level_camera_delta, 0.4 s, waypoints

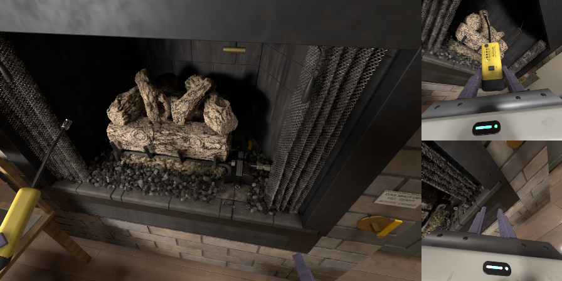R 245 587 178, 14 52 84, 50 69 -52, 34. L -413 397 164, 68 12 73, 54 -75 -38, 60. Base. Head 6 40. Camera 1168, 0 64 77, 100 0 0

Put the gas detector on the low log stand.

R495496504497480471500 L439526423502475513490 B500500500
